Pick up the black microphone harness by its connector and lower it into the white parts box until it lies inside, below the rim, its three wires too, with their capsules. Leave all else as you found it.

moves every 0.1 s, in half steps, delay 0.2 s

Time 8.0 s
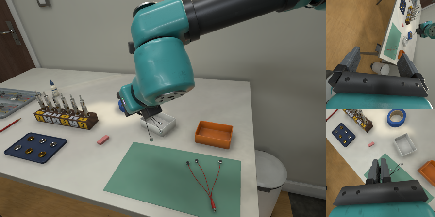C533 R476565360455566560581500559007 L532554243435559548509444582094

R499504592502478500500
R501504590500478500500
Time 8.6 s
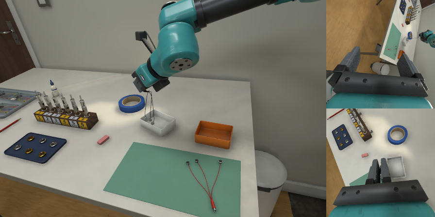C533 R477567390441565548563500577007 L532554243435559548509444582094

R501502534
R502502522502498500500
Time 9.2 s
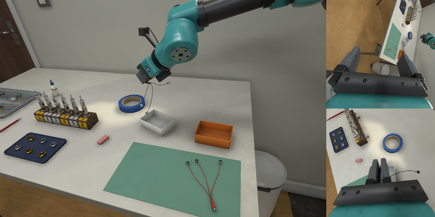C533 R477567401438564545559500581007 L532554243435559548509444582094

hold
hold
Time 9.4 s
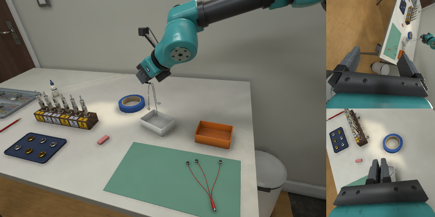C533 R477567401438564545559500581007 L532554243435559548509444582094

hold
hold
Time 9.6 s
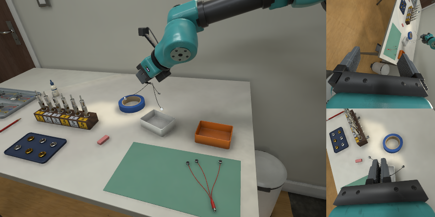C533 R477567401438564545559500581007 L532554243435559548509444582094

hold
hold
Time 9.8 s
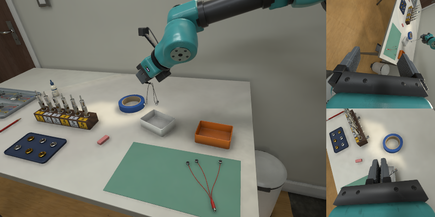C533 R477567401438564545559500581007 L532554243435559548509444582094

hold
hold
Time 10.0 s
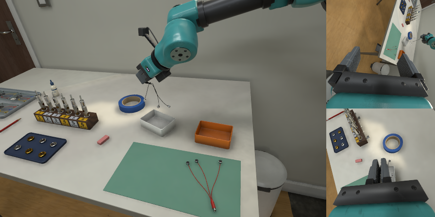C533 R477567401438564545559500581007 L532554243435559548509444582094

hold
hold
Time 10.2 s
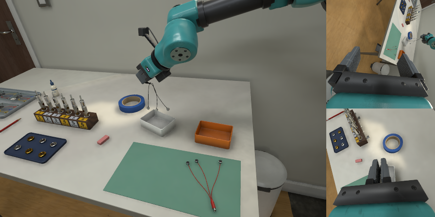C533 R477567401438564545559500581007 L532554243435559548509444582094

hold
hold
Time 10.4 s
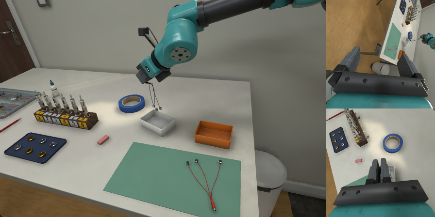C533 R477567401438564545559500581007 L532554243435559548509444582094

hold
hold
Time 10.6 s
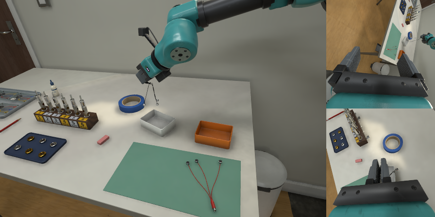C533 R477567401438564545559500581007 L532554243435559548509444582094

hold
hold
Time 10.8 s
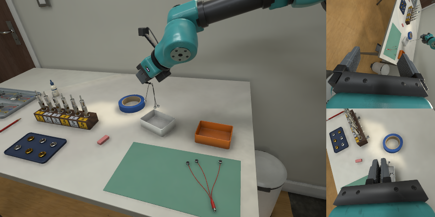C533 R477567401438564545559500581007 L532554243435559548509444582094

hold
hold
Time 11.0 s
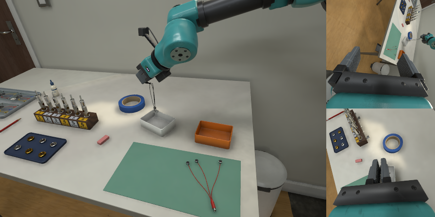C533 R477567401438564545559500581007 L532554243435559548509444582094

hold
hold
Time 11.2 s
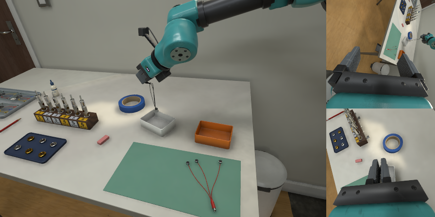C533 R477567401438564545559500581007 L532554243435559548509444582094

hold
hold
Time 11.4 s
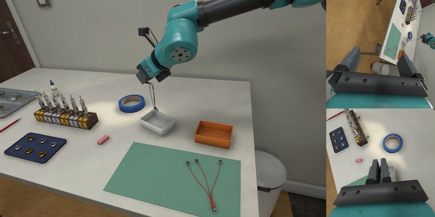C533 R477567401438564545559500581007 L532554243435559548509444582094

hold
hold
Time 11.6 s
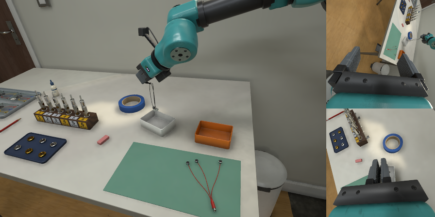C533 R477567401438564545559500581007 L532554243435559548509444582094

hold
hold
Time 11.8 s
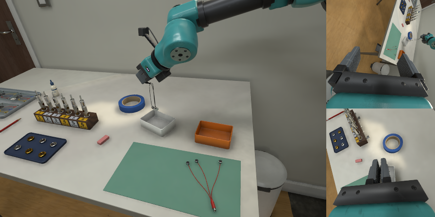C533 R477567401438564545559500581007 L532554243435559548509444582094

hold
hold
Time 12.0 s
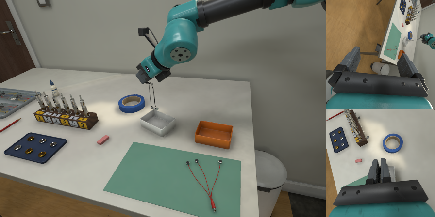C533 R477567401438564545559500581007 L532554243435559548509444582094

hold
R502504500
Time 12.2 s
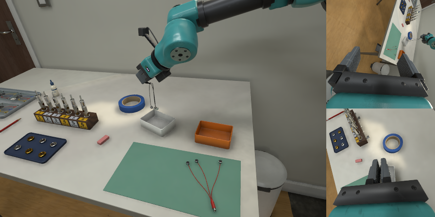C533 R477567401438564545559500581007 L532554243435559548509444582094

R502510498498500498500
R502522498496500494500
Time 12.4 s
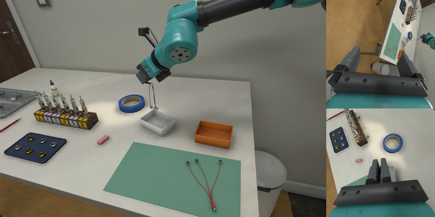C533 R477567401438564545559500581007 L532554243435559548509444582094

R502534500493500493500
R500544500491500489500
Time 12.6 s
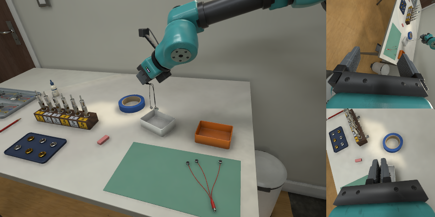C533 R477569400439566545559500581007 L532554243435559548509444582094

R500550500491500487500
R502550498491500489500
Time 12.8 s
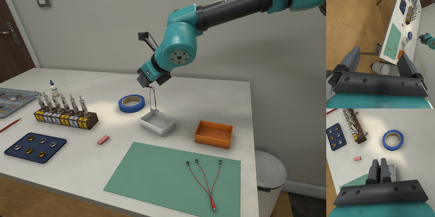C533 R477573400441569543559500581007 L532554243435559548509444582094

R508550495493500493500
R511546491
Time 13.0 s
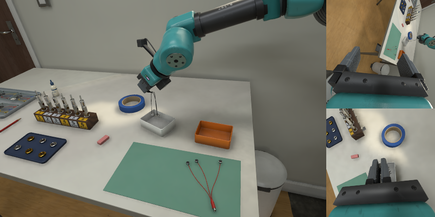C533 R477580400446574540559500581007 L532554243435559548509444582094

R515546487
R519544484
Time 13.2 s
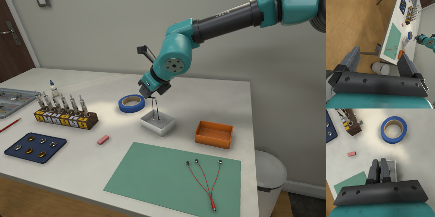C533 R478584400447575539559500581007 L532554243435559548509444582094

R519544484
R517544487500500498500
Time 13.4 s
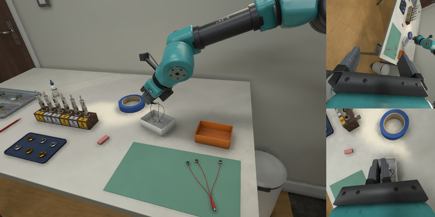C533 R480590398447575539559500581007 L532554243435559548509444582094

R515544487
R513542489
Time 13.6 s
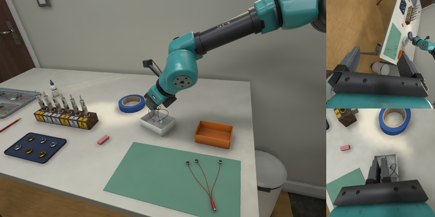C533 R482595396447575539559500581007 L532554243435559548509444582094

R509536493
R506534496
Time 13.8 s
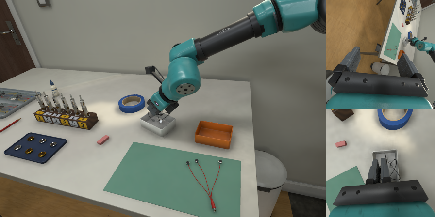C533 R483599395447576539559500581007 L532554243435559548509444582094

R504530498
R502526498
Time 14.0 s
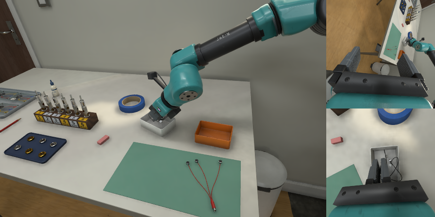C533 R484603394447576539559500581007 L532554243435559548509444582094

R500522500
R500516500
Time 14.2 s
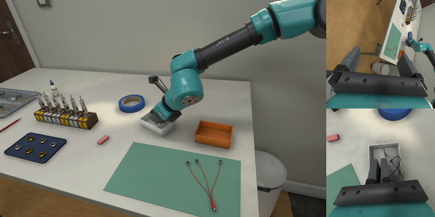C533 R485606394447576539559500581007 L532554243435559548509444582094

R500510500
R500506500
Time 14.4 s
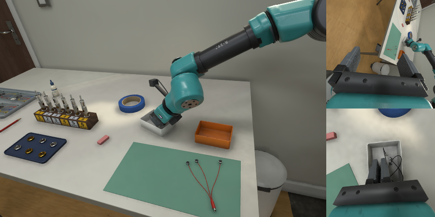C533 R485608394447576539559500581007 L532554243435559548509444582094

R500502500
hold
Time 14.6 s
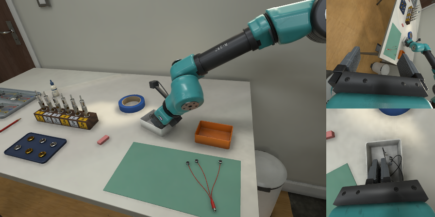C533 R485609394447576539559500581007 L532554243435559548509444582094

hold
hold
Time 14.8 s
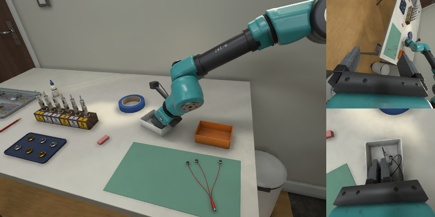C533 R485609394447576539559500581007 L532554243435559548509444582094

hold
hold
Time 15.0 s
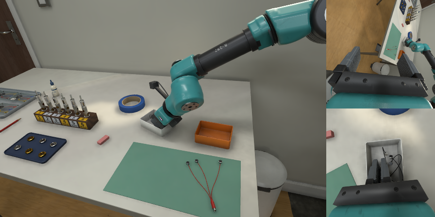C533 R485609394447576539559500581007 L532554243435559548509444582094

hold
hold
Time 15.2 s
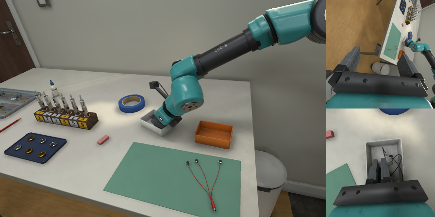C533 R485609394447576539559500581007 L532554243435559548509444582094

hold
hold
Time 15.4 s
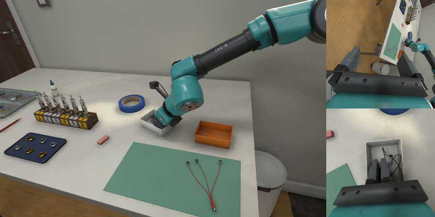C533 R485609394447576539559500581007 L532554243435559548509444582094

hold
R500500500500500500510
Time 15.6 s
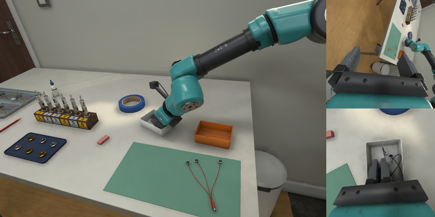C533 R485609394447576539559500581007 L532554243435559548509444582094

hold
hold
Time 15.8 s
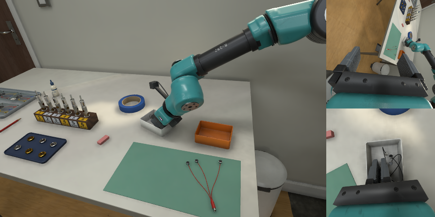C533 R485609394447576539559500581007 L532554243435559548509444582094

hold
R500496500
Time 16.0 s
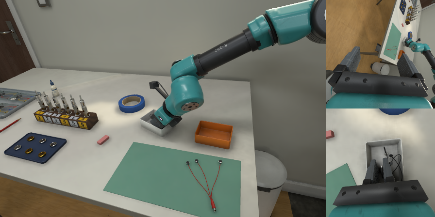C533 R485609394447576539559500581017 L532554243435559548509444582094

R500490500
R500476500
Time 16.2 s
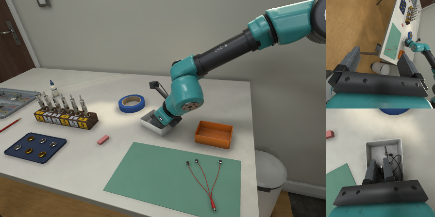C533 R485609394447576539559500581017 L532554243435559548509444582094

R500460500
R504442498500500502530
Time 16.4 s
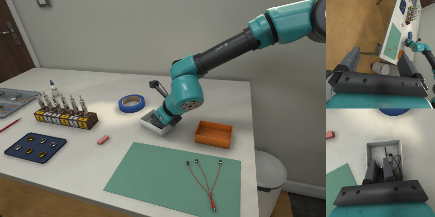C533 R485607394447576539559500581017 L532554243435559548509444582094

R510430495502500504500
R517422491504500506540
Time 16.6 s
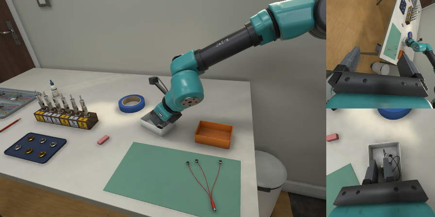C533 R485600394447575539559500581017 L532554243435559548509444582094

R529424484507500507540
R531432482507500507540
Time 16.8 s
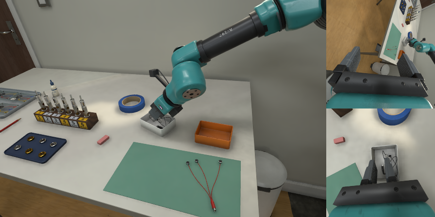C533 R486594393445574540559500581031 L532554243435559548509444582094

R527442484505500508540
R521460488502500504540
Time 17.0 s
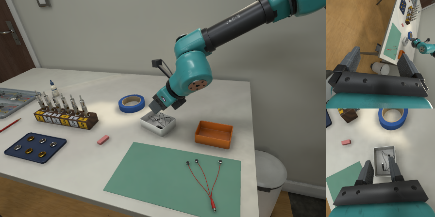C533 R490584391443570542559500581053 L532554243435559548509444582094

R513474493502500502500
R506488498
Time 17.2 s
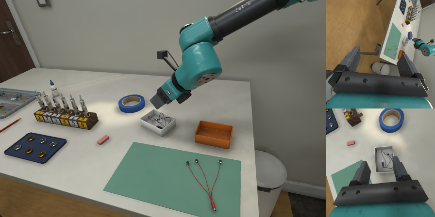C533 R492580390441569543559500581067 L532554243435559548509444582094

R502496498
hold
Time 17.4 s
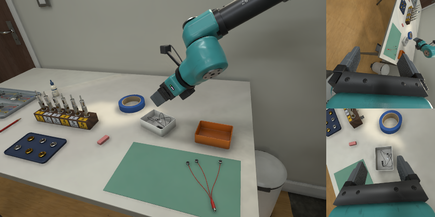C533 R493578389441568543559500581089 L532554243435559548509444582094

hold
hold
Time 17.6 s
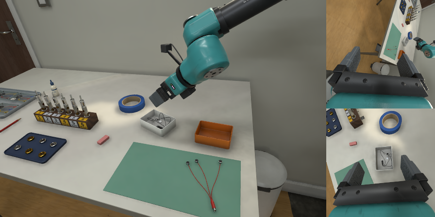C533 R494577389441568543559500581093 L532554243435559548509444582094

hold
hold
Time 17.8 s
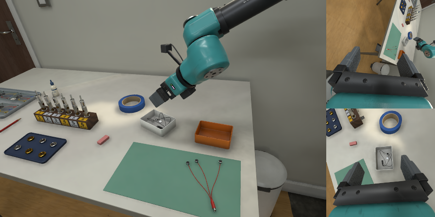C533 R494577389441568543559500581093 L532554243435559548509444582094

hold
hold
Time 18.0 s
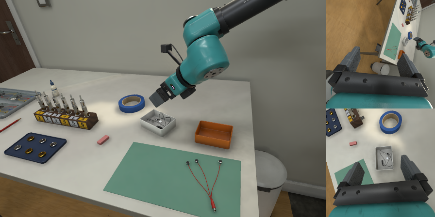C533 R494577389441568543559500581093 L532554243435559548509444582094

hold
hold
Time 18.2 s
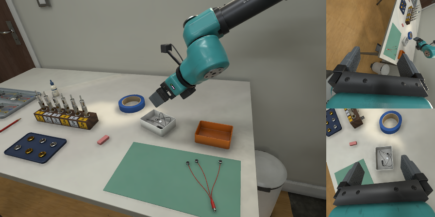C533 R494577389441568543559500581093 L532554243435559548509444582094

hold
hold
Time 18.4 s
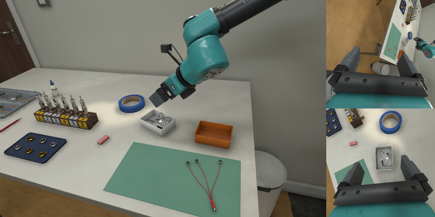C533 R494577389441568543559500581093 L532554243435559548509444582094

hold
hold
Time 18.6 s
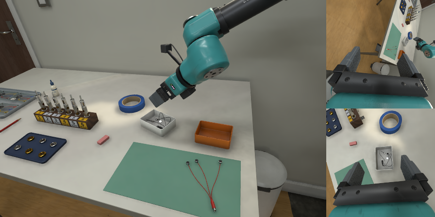C533 R494577389441568543559500581093 L532554243435559548509444582094

hold
hold
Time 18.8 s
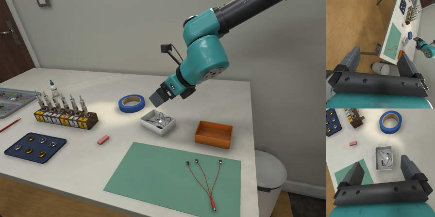C533 R494577389441568543559500581093 L532554243435559548509444582094

hold
hold
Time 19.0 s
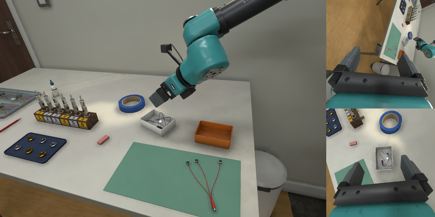C533 R494577389441568543559500581093 L532554243435559548509444582094

hold
hold
